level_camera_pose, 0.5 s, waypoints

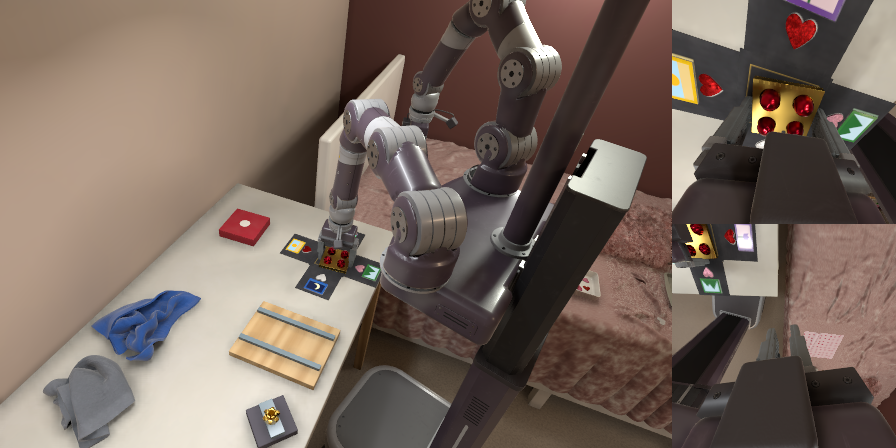R 281 639 1110, 1 100 -1, 16 1 99, 20. L 80 900 933, 0 100 -1, 96 0 -27, 84. Base. Camera 1676, 6 63 77, 100 -9 0
R570660527501600499516501599020 L520725483500600499596500473084 B500500500

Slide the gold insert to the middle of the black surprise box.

L518725485500600500592500462082
